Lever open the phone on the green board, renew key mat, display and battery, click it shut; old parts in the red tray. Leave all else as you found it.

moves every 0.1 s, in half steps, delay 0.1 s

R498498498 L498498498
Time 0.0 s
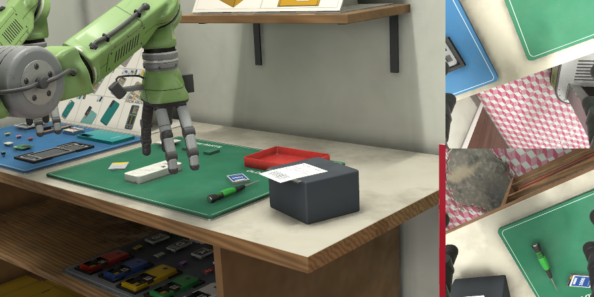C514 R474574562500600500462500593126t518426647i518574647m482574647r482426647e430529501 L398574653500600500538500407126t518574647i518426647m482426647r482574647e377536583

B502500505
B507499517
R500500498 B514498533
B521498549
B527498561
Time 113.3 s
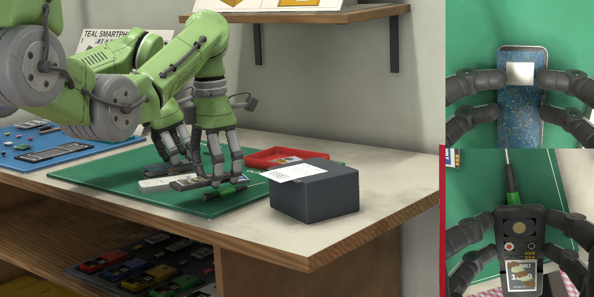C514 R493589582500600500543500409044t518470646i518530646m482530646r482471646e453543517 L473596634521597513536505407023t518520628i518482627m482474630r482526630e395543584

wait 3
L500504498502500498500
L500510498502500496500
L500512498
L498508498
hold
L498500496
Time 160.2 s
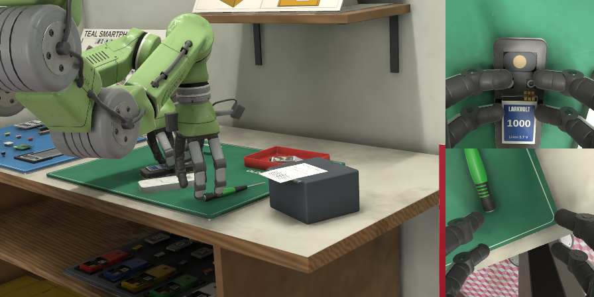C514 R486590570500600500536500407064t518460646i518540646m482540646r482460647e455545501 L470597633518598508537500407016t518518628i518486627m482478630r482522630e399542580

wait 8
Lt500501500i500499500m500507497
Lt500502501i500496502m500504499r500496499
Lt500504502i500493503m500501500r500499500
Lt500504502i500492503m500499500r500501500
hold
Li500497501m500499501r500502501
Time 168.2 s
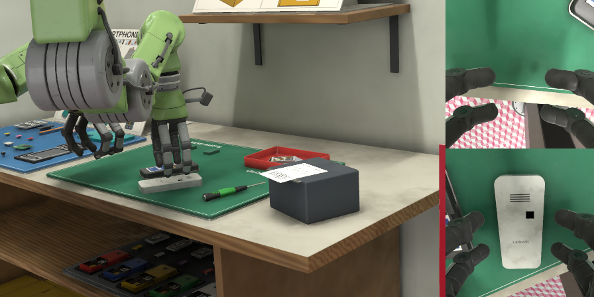C514 R471590608500600500526500404064t518460646i518540646m482540646r482460647e458540533 L430588626500600500577500436041t518528631i518472631m482472630r482528630e383539567

R498532498t500504500i500494500m500494500r500506500
R498524498t500498500i500503500m500503500r500497500
R500518498t500495501i500508501m500508501
R500512498m500507501
R500504498m500503500
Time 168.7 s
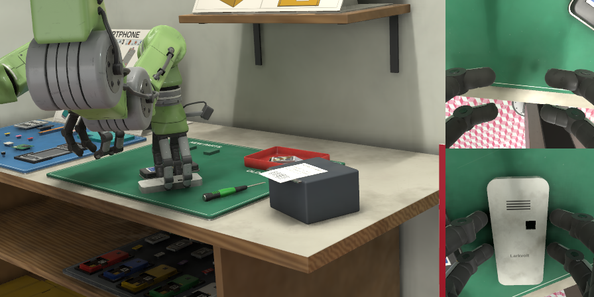C514 R471597608500600500526500404059t518462646i518537646m482536646r482464646e458543532 L430588626500600500577500436041t518528631i518472631m482472630r482528630e383539567

Rm500501500
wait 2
Rt500506500i500494500m500494500r500505500
Rt500510500i500490500m500490500
Rt500505500i500495500m500495500r500505500
Rt500502500i500499500m500495500r500505500
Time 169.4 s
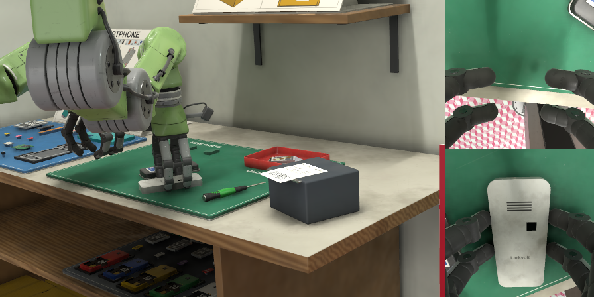C514 R471597608500600500526500404049t518468647i518533647m482533647r482466646e458543532 L430588626500600500577500436041t518528631i518472631m482472630r482528630e383539567

Ri500499500m500499500r500501500
Rt500508498i500490498m500490498r500508498
R500494498t500514496i500480495m500481495r500517496
R500488498t500518495i500474493m500474493r500524494
R500478498i500475493m500476493r500523494
R500470502
R501468518500496500500
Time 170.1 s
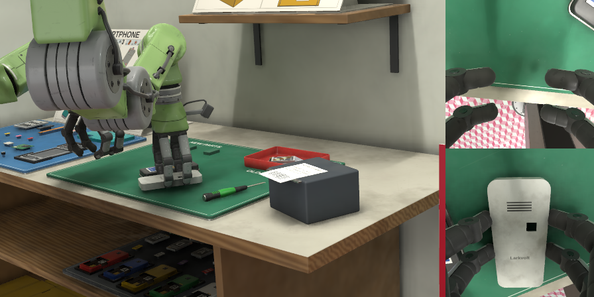C514 R471594608500600500526500404046t518469646i518531646m482531646r482469646e458542533 L430588626500600500577500436041t518528631i518472631m482472630r482528630e383539567

R502470538500492500500
R503482558500488500500
R504494568500486500500
R503504558500488500500
R502508538502492500500
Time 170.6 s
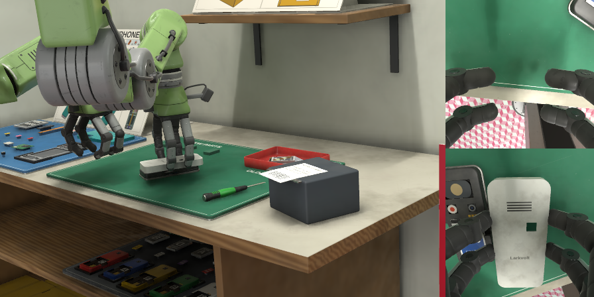C514 R472589619500600499534499406046t518469646i518531646m482531646r482469646e460536544 L430588626500600500577500436041t518528631i518472631m482472630r482528630e383539567

R501506516502496500500
R500500502502498500500
hold
hold
R493504514506500502500
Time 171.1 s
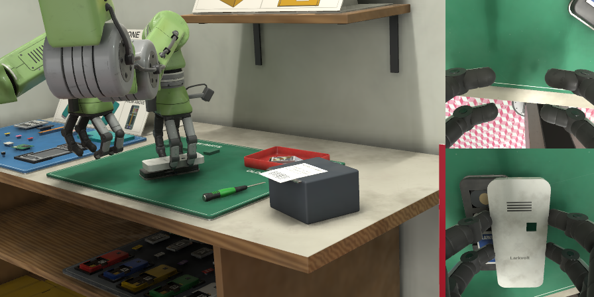C514 R472591625500600499538500407046t518469646i518531646m482531646r482469646e460534549 L430587626500600500577500436041t518528631i518472631m482472630r482528630e383539567

R489510527512498503500
R486510529512498503500
R489510521510498503500
R493506514
R496504508
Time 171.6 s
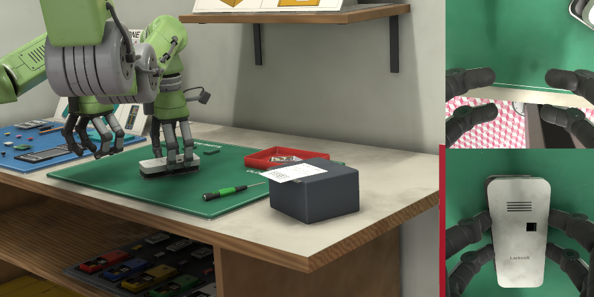C514 R469593631498600507539507408046t518469646i518531646m482531646r482469646e460536550 L430588626500600500577500436041t518528631i518472631m482472630r482528630e383539567

R498502504
R498502504500500500500
R498500502498500500500
R498500500496500500500
R500500498496500498500
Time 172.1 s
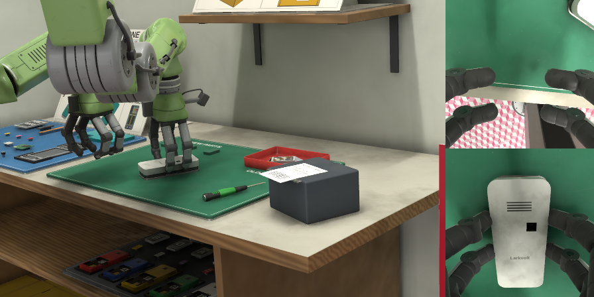C514 R468594633498600507539507408046t518469646i518531646m482531646r482469646e460535552 L430588626500600500577500436041t518528631i518472631m482472630r482528630e383539567

R500498498496500498500
R498498498496500498500
R498500498496500498500
R500500498496500498500
R500500498496500500500
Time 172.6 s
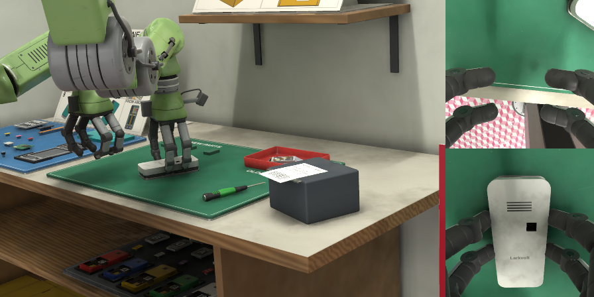C514 R468594633499600502539502408046t518469646i518531646m482531646r482469646e459534554 L430588626500600500577500436041t518528631i518472631m482472630r482528630e383539567

R500502498496500500500
R500504498
R500506498498500498500
R500508498
R500504498
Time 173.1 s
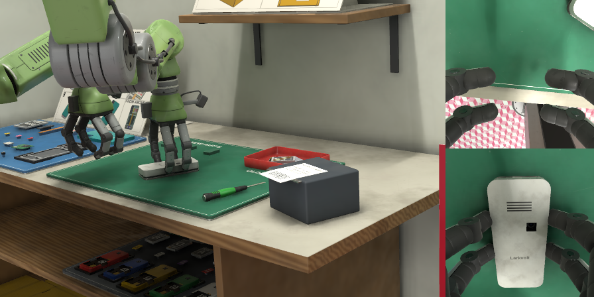C514 R468596633500600499539499408046t518469646i518531646m482531646r482469646e459532556 L430588626500600500577500436041t518528631i518472631m482472630r482528630e383539567

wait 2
Rt500527490i500462485m500463485r500536486
Rt500539482i500447471m500448471r500551472
Rt500540481i500447470m500447470r500552471
Ri500446469
R500504496m500447469
R500508496
R500512496
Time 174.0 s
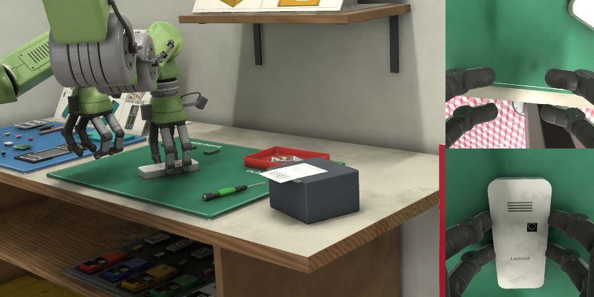C514 R468596633501600499539499408045t518470646i518531646m482531646r482470645e459532557 L430588626500600500577500436041t518528631i518472631m482472630r482528630e383539567

R500516496
R500520496
R500524496
R500528496
R500532496
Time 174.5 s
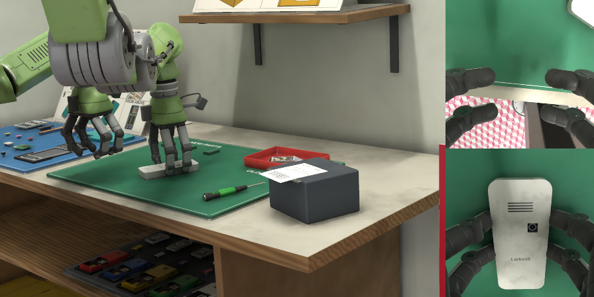C514 R468597633501600500539499408045t518471646i518531646m482531646r482470645e459532557 L430587626500600500577500436041t518528631i518472631m482472630r482528630e383539567

hold
hold
hold
Rt500534485i500451476m500451476r500546478 Le502506502
Rt500531488i500455480m500455480r500542482 Le506520506
Rt500529489i500458482m500458482r500539484 Le508532508
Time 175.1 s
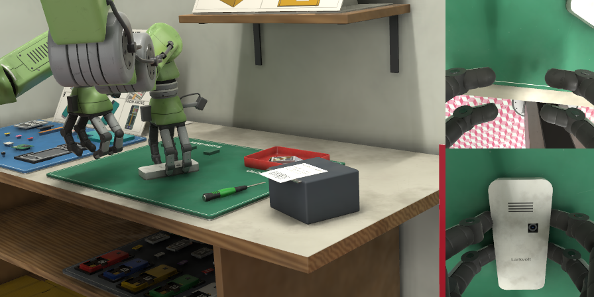C514 R468597633501600500539500408045t518471645i518532646m482531646r482470645e459533557 L430587626500600500577500436041t518528631i518472631m482472630r482528630e383541567

Rt500527490i500460484m500460484r500536486
Rt500525492i500462486m500462486r500534488
R500524494t500524492i500463487m500463487r500533489 L491496510500492500500
R502502502500500500500i500464487m500464487r500532489 L502502502500500500500
hold
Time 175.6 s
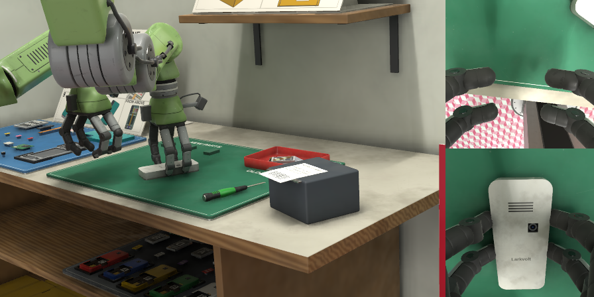C514 R468597633501600500539499408045t518471646i518532646m482532646r482470645e459533557 L429587627500600501579500438041t518528631i518472631m482472630r482528630e383541567

hold
hold
hold
R500504498t500524493m500465488
R500498498t500523492i500466488m500466488r500531489
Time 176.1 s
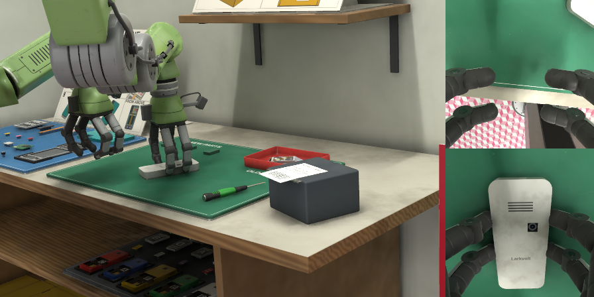C514 R468597634501600500539499408045t518471646i518532646m482532646r482470645e459533557 L430588626500600500577500436041t518528631i518472631m482472630r482528630e383541567

R500490498
R500474498
R496460496500496500500
R487462485500476500500
R475474475500456500500
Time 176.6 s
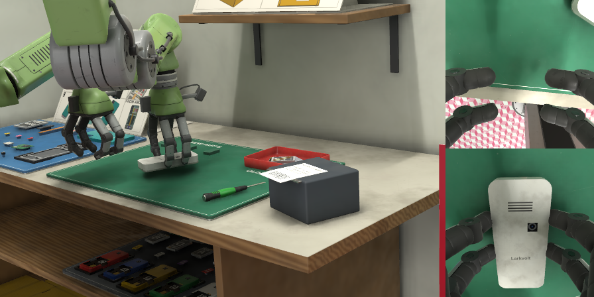C514 R467590633501600500545499411046t518470646i518532646m482531646r482470646e459531556 L430588626500600500577500436041t518528631i518472631m482472630r482528630e383541567

R471496472500448500500
R473516477498450500500
R483530485498468500500
R494532494
R500524496
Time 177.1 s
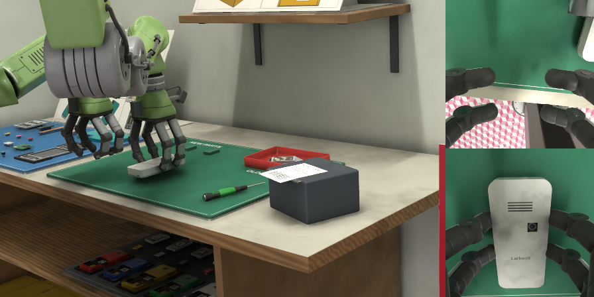C514 R462594629501600499572499431046t518470646i518532646m482531646r482470646e456533552 L430588626500600500577500436041t518528631i518472631m482472630r482528630e383541567

R500514496
hold
hold
R500500498
hold
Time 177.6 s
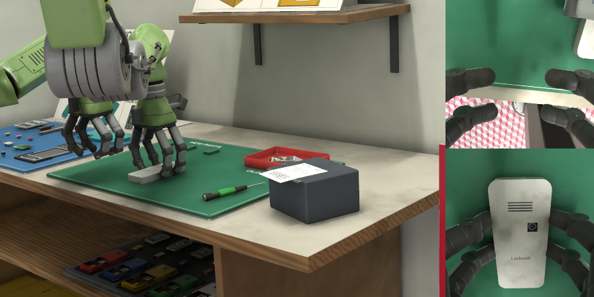C514 R462596628501600499572499430046t518470646i518532646m482531646r482470645e456535552 L430588626500600500577500436041t518528631i518472631m482472630r482528630e383541567

Rt500518495i500474493m500474493r500524493
Rt500506499i500491499m500491499r500508499
Rt500499500i500501500m500501500r500499500
Rt500499500r500499500
Rt500498500i500501500m500501500r500499500
Rt500498500i500501500m500501500r500498500
Rt500494500i500505500m500505500r500495500 L500498498
Rt500489500i500512500m500512500r500488500
Rt500489500i500510500
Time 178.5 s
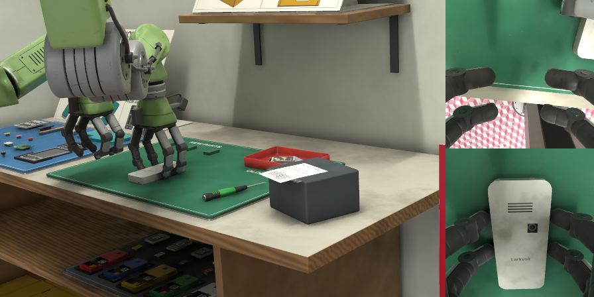C514 R462597629501600499572499430061t518462646i518539647m482539646r482463646e456535552 L430588626500600500577500436041t518528631i518472631m482472630r482528630e383541567

Rm500507500
Rr500496500
hold
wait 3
R500492496
R500484496
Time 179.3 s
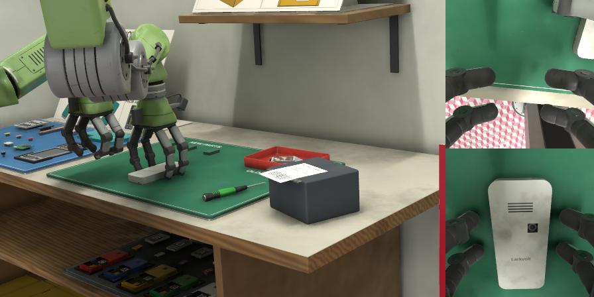C514 R462597629501600499572499430074t518455646i518545646m482545646r482455646e456535552 L430588626500600500577500436041t518528631i518472631m482472630r482528630e383541567

R500472498
R500460498
R500440494
R501426486
R502430458
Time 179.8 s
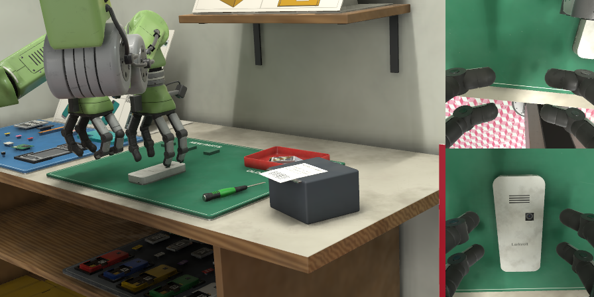C514 R462586628501600500572499430074t518455646i518545646m482545646r482455646e456530551 L430588626500600500577500436041t518528631i518472631m482472630r482528630e383541567

R506444428
R507458414
R507468414
R506478430
R503484450
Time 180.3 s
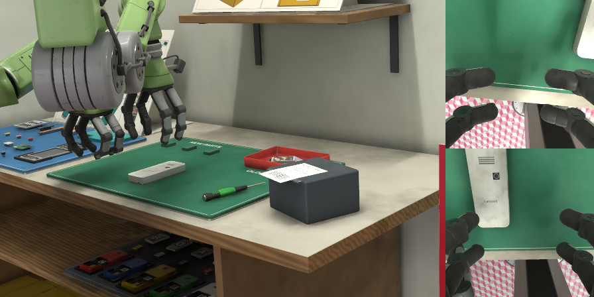C514 R464574612501600501572500430074t518455646i518545646m482545646r482455646e456530537 L430588626500600500577500436041t518528631i518472631m482472630r482528630e383541567

R501492472
hold
hold
hold
hold
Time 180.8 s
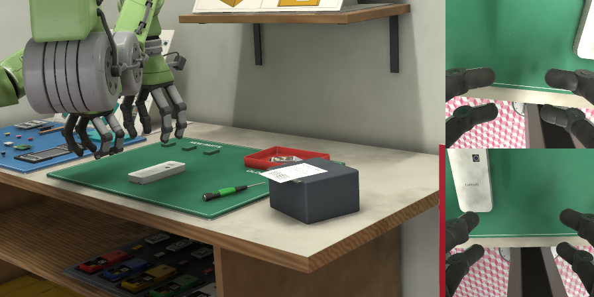C514 R464572606501600500572499430074t518455646i518545646m482545646r482455646e456529531 L430588626500600500577500436041t518528631i518472631m482472630r482528630e383541567

hold
hold
hold
hold
hold
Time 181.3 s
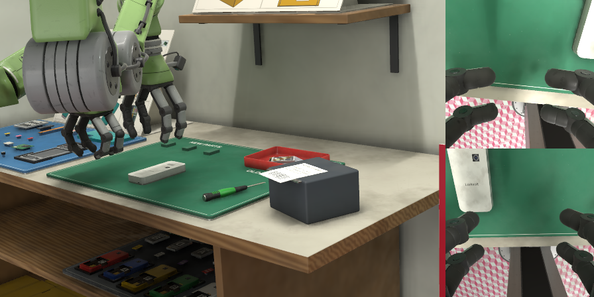C514 R464572605501600499572499430074t518455646i518545646m482545646r482455646e456529532 L430588626500600500577500436041t518528631i518472631m482472630r482528630e383541567

hold
hold
hold
hold
hold
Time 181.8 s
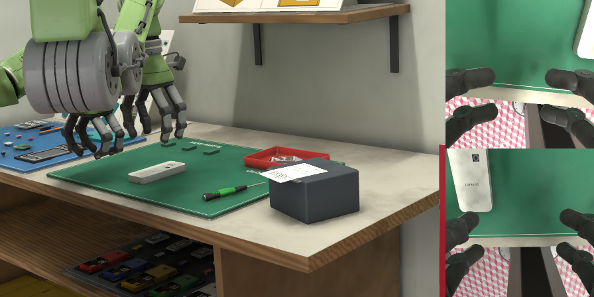C514 R464572605501600499572499430074t518455646i518545646m482545646r482455646e456529532 L430588626500600500577500436041t518528631i518472631m482472630r482528630e383541567

done
